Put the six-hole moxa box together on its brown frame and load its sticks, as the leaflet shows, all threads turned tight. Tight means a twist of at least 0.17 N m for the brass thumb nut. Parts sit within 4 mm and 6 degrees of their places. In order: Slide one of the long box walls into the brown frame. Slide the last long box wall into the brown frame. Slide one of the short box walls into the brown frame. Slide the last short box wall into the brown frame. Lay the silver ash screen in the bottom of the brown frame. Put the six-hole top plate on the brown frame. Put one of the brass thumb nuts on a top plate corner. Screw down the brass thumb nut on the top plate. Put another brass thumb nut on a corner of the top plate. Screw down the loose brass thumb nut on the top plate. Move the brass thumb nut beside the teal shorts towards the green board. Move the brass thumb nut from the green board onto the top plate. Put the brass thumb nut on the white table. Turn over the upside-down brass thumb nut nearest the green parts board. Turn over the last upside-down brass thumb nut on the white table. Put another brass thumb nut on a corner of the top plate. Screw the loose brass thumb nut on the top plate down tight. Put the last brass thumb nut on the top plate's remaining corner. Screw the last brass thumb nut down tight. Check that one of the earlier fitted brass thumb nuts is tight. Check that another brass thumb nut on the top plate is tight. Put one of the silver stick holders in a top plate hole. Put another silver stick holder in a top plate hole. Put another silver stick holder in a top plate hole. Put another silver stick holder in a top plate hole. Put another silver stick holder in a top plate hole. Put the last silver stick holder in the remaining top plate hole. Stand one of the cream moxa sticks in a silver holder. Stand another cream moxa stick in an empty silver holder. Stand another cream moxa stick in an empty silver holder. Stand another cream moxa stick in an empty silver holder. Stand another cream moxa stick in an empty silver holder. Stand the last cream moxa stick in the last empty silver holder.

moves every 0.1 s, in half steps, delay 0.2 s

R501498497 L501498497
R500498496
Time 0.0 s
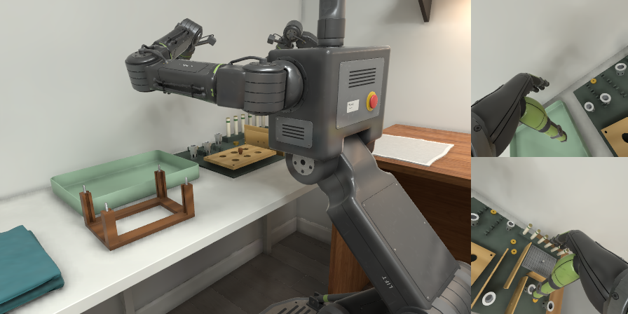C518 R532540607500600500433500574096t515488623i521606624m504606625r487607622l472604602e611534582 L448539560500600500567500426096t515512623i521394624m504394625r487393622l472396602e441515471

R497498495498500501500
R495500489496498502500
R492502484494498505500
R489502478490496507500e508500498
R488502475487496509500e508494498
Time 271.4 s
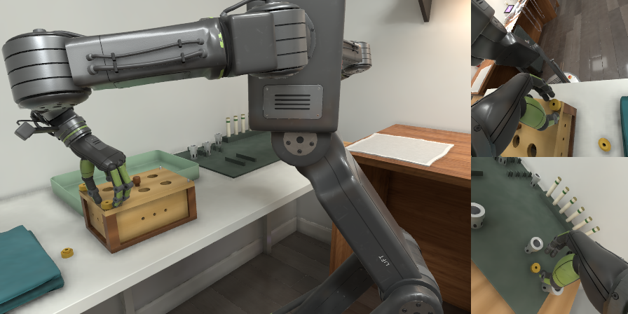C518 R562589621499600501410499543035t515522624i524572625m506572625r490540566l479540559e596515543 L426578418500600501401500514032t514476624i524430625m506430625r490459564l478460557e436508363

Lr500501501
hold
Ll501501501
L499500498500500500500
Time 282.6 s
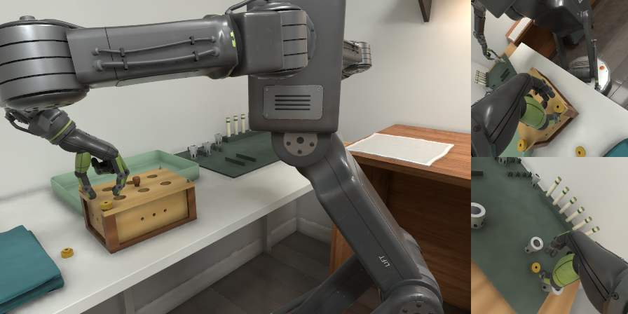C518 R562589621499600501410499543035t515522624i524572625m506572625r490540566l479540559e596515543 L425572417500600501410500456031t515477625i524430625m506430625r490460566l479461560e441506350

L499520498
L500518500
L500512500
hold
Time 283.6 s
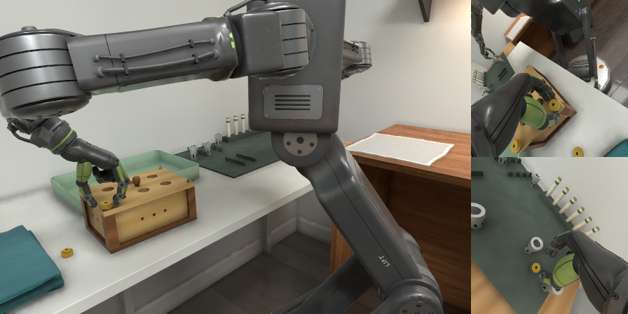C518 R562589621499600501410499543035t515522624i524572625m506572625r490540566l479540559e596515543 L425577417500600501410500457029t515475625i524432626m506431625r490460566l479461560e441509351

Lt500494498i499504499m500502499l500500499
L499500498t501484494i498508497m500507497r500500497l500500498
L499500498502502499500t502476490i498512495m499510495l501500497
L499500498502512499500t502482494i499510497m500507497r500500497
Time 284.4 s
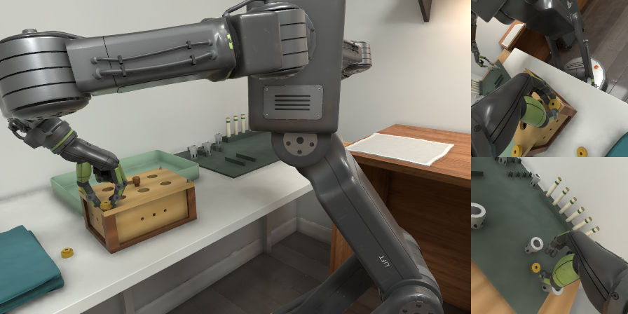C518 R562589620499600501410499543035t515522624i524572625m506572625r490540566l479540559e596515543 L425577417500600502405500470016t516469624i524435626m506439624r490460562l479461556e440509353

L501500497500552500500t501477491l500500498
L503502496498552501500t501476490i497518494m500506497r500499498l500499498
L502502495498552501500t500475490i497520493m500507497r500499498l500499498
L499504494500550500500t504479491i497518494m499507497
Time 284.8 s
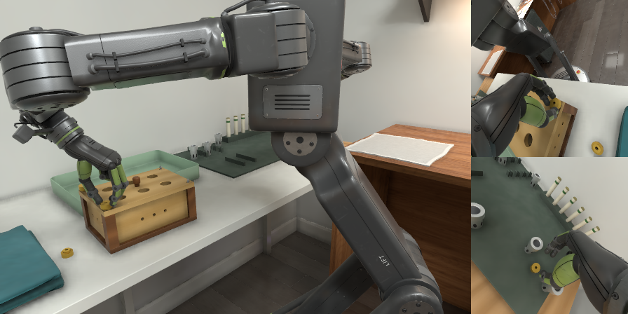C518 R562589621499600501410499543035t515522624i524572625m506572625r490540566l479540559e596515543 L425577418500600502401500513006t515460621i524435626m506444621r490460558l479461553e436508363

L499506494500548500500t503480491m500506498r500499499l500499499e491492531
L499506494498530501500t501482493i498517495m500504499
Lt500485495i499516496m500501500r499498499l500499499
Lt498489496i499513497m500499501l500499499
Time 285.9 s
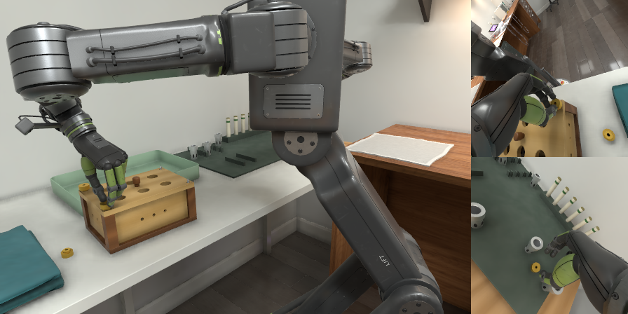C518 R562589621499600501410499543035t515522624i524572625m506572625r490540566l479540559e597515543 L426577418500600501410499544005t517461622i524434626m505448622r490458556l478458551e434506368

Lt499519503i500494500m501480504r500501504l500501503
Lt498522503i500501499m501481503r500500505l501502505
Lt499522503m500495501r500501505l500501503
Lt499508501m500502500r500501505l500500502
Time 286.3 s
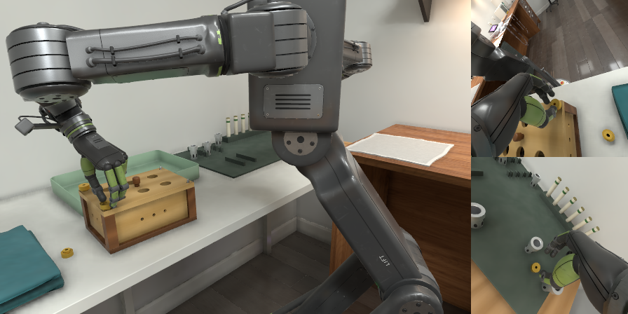C518 R562589621499600501410498543035t515522624i524572625m506572625r490540566l479540559e596515543 L426577418500600501410499544019t516464621i524426626m506434624r490459559l478460553e434506368

L498498501t500497500m500504500r500501503l500500502
L500490500t500493500r500500502
L501482497l501500502
L500478496t500497500
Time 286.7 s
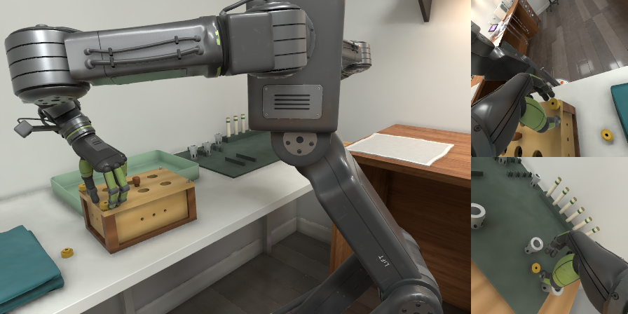C518 R562589621499600501410499543035t515522624i524572625m506572625r490540566l479540559e596515543 L425578418500600501410499543037t515482624i524430625m506429625r490460565l478460557e434507368

L499480498500494500500l501500501
L499486498500468500500l500500501
L498494496502438499500
L500498496501424497500e514504455
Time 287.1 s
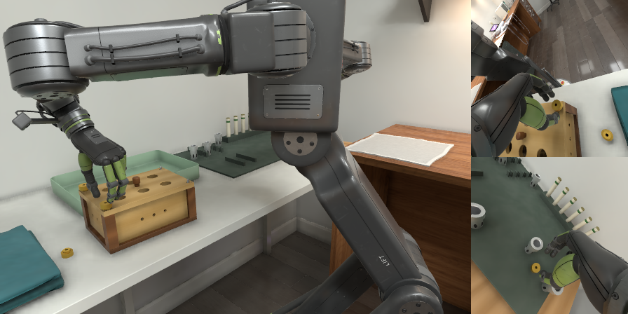C518 R562589621499600501410499543035t515522624i524572625m506572625r490540566l479540559e596515543 L425574418500600501409499542032t515477624i524430625m506430625r490460566l479460559e434505367

L500498496499422498500
L498496496500420500500
L500498496502426499500
L499496498502456499500
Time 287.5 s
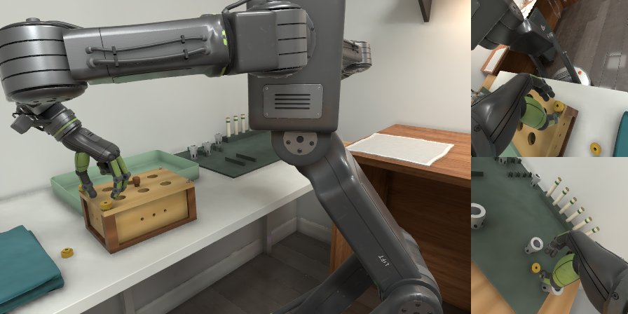C518 R562589620499600501410499543035t515522624i524572625m506572625r490540566l479540559e596515543 L425573417500600501400500490031t515476624i524430625m506430625r490460566l478460559e437506358

L499498498500486500500
hold
hold
L499508498
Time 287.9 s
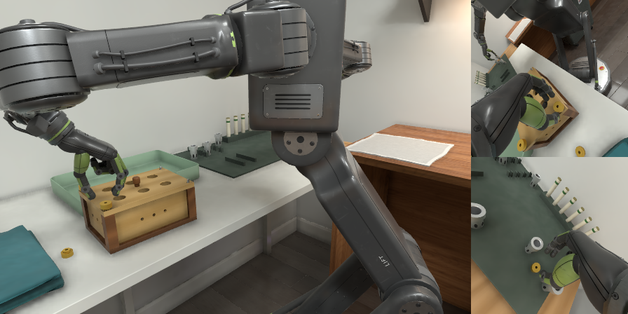C518 R562589620499600501410499543035t515522624i524572625m506572625r490540566l479540559e596515543 L425572417500600501410501457031t515476624i524430625m506430625r490460566l478460559e441507350

L500518496e499504503
L501522497e499502503
L499518498
hold
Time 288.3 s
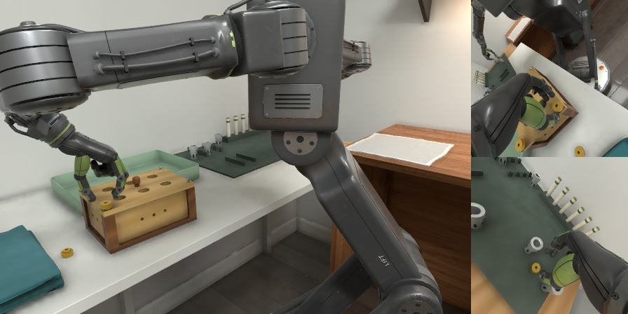C518 R562589621499600501410499543035t515522624i524572625m506572625r490540566l479540559e596515543 L425574417500600501410501457031t515476624i524430625m506430625r490460566l478460559e441507350

L499502498
hold
hold
L499502498
Lt500495500i500505500m500505500
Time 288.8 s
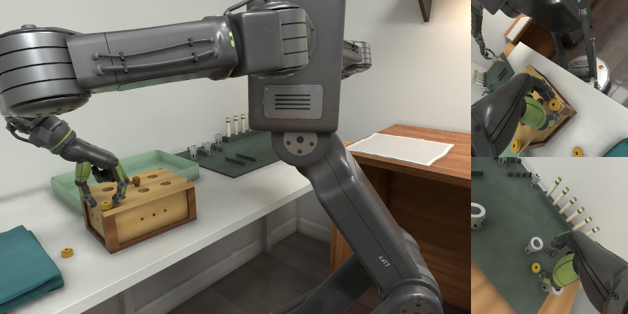C518 R562589621499600501410499543035t515522624i524572625m506572625r490540566l479540559e596515543 L425577417500600501410501457031t515476624i524430625m506430625r490460566l478460559e441508351

L501502497i500510500
Lt500495500i500504500m500505500
Lt500496500i500499500m500505500
Lt500496500i500498500m500505500
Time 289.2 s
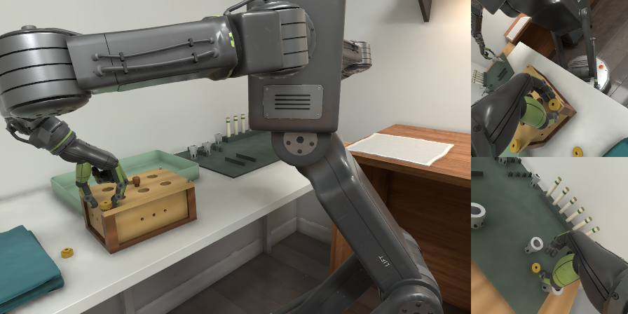C518 R562589621499600501410499543035t515522624i524572625m506572625r490540566l479540559e596515543 L425577417500600501410501457024t515473624i524434625m506434625r490460566l478460559e441508351

Lt500495498i499504499m500501499
Lt501486495i499510498m500505497r500499498l501500498
Lt502478492i498513496m500509495r500500497
L500498500t502480493r500500497l501500497
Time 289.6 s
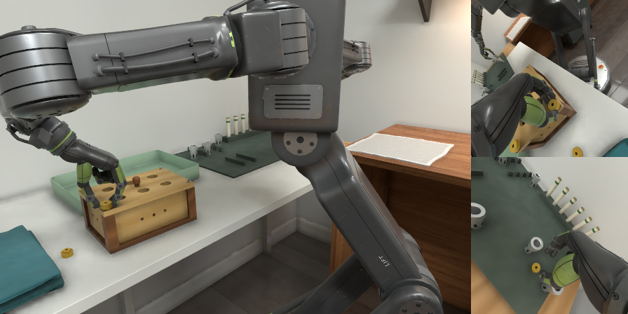C518 R562589621499600501410499543035t515522624i524572625m506572625r490540566l479540559e596515543 L425578417500600501410501457019t515470625i524434625m506437625r490460566l478460559e441508351

L500498500502512499500t502480493r500500497
L500498500502526499500r500500497l501500498
L500498500500540500500m499508497r500500497l500500498
L500498500501548502500t501476491i498514496m499509496r500500497l500500498
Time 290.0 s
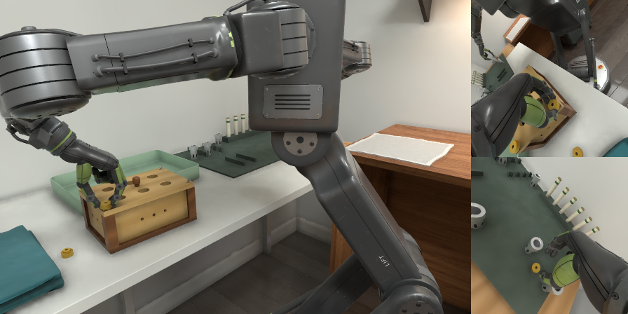C518 R562589620499600501410499543035t515522624i524572625m506572625r490540566l479540559e596515543 L425578417500600501408501460017t515469624i523436625m507438624r490460562l479460556e440509352

L502498499501552502500t500474490i498516495m499510496l500500498e484496539
L501500497500550500500t501476491m500507497r500499497l500499498
L501500497500552500500t500475490i498518494l500499498
L502500495498552501500t499473488i498520493m500507497e488492535
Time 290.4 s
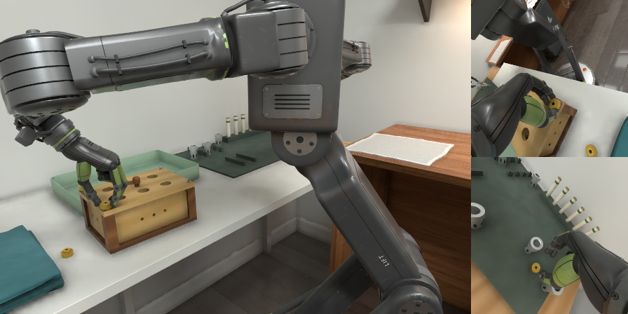C518 R562589621499600501410499543035t515522624i524572625m506572625r490540566l479540559e596515543 L425578418500600502400500493015t517468623i523435626m506441623r490460559l479460554e437509359

L502500495498552501500t497474489i498520493m500505498r500499499l500499499
L499502494498546501500t502477491i498522492l500499499
L498506496500528500500t504484494i498518495m500502500r500499499
Lt503486495i498516495m500501500r499499499
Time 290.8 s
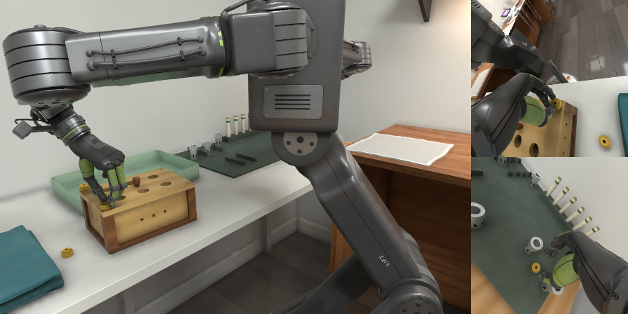C518 R562589621499600501410499543035t515522624i524572625m506572625r490540566l479540559e597515543 L425577418500600502407500536004t514460621i524435626m506448621r490459557l478459551e434507367

L497506495500502500500t502490497i498514496m500498501r499498499
Lt501495499i498511497m500495502
Lt500497499i499508498m500496501r500499500
Lt500499500i500502500m500501500r500501500
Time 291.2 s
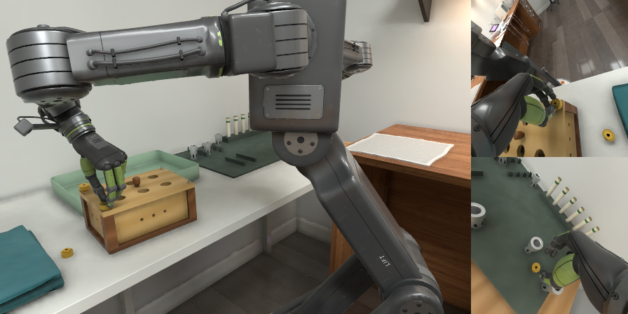C518 R562589621499600501410498543035t515522624i524572625m506572625r490540566l479540559e597515543 L425577418500600502410500543003t515460622i524435626m506448621r490458556l478458551e434507368

Lt501501500i500498500m500503499
Lt501503500i500496500m500500499
Lt501505500i500495500m500498499
Lt501514501i500493499m500487501r500500503l501502504
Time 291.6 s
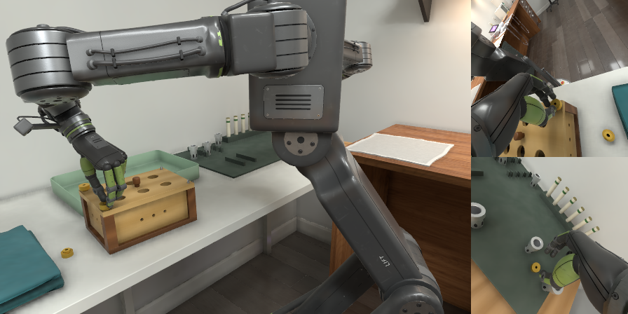C518 R562589621499600501410498543035t515522624i524572625m506572625r490540566l479540559e596515543 L425577418500600502410500544006t514461622i524435626m506445623r490458556l478458551e434507368

Lt501518503i500498500m501484503r500501503l500501503
Lt501520504i499500500m501486503r500502507l501502506
Lm501496502r500500504l500500503
L500492500t500501501r500500503l500500503
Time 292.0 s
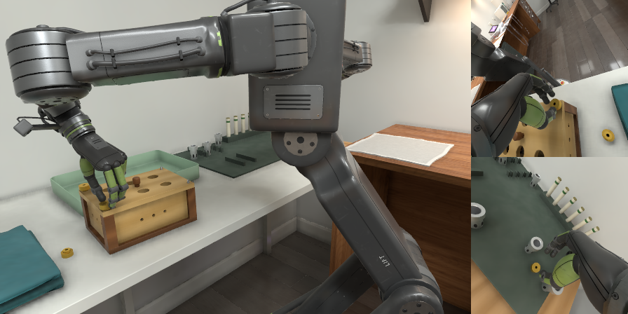C518 R562589621499600501410499543035t515522624i524572625m506572625r490540566l479540559e596515543 L425577417500600502410499544024t515470622i524428626m506434623r490458558l478460553e434507368

L502482499t500496500i500501499r500500502l500500502
L501478497r500500502
L499478498500494500500r500500502
L499486498500466500500r500500502l501500501e505492482
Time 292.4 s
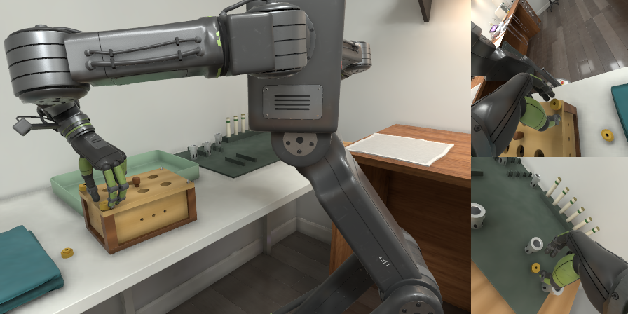C518 R562589621499600501410499543035t515522624i524572625m506572625r490540566l479540559e596515543 L425576417500600502410499543034t515479625i523430626m507430625r490459563l478460558e434507368

L498494496500438500500e510500466
L497498495499424498500
L500498496501422497500e520502446
L500498496502422499500
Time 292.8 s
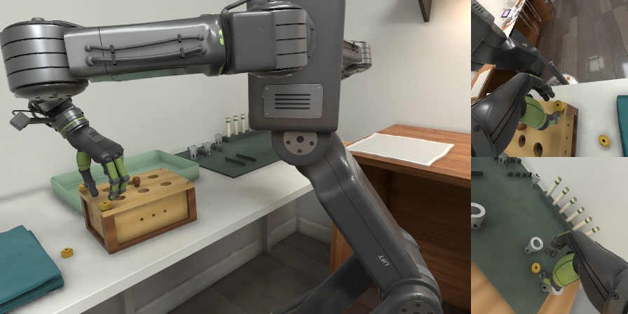C518 R562589621499600501410499543035t515522624i524572625m506572625r490540566l479540559e596515543 L425573417500600501402499520031t515477624i524430625m507430625r490459565l479461559e435506363

L498496496500426500500
L499496498500454500500
hold
hold
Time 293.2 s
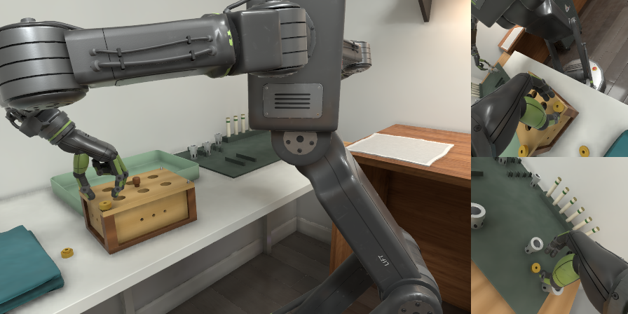C518 R562589620499600501410499543035t515522624i524572625m506572625r490540566l479540559e596515543 L425573417500600501407500462031t515477624i524430625m507430625r490459566l479461559e440506351

hold
L498510496
L500518496
L501520497
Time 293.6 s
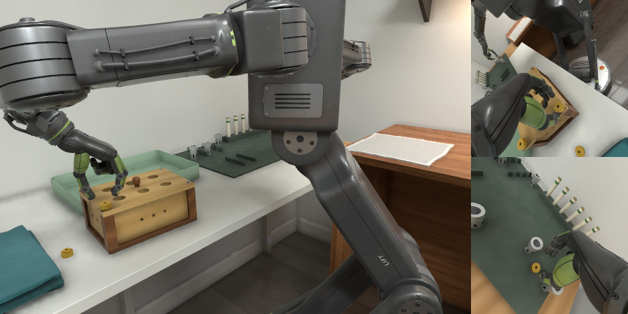C518 R562589621499600501410499543035t515522624i524572625m506572625r490540566l479540559e596515543 L425572417500600501410501456031t515477624i524430625m507430625r490459566l479461559e441507350

L499518498
L497512499e496498506
hold
hold
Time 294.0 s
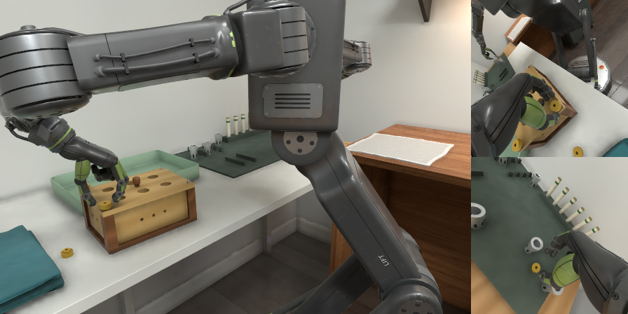C518 R562589620499600501410499543035t515522624i524572625m506572625r490540566l479540559e596515543 L425576417500600501410501457031t515477624i524430625m507430625r490459566l479461559e441509350

L501498497
hold
hold
L501500497t500495500i500505500m500505500
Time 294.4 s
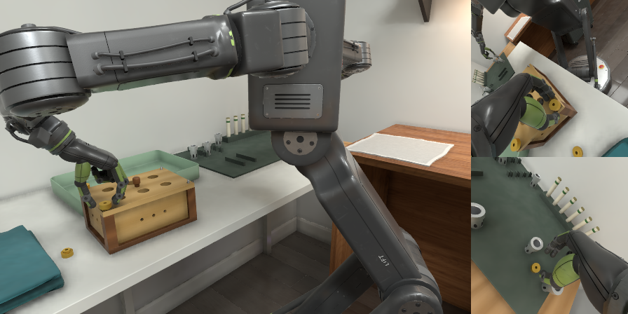C518 R562589621499600501410499543035t515522624i524572625m506572625r490540566l479540559e596515543 L424577417500600501410501457031t515477624i524430625m507430625r490459566l479461559e441508351

Li500509500
Lt500495500i500504500m500506500
L499500498t500495500i500502500m500506500
Lt500498500i500499500
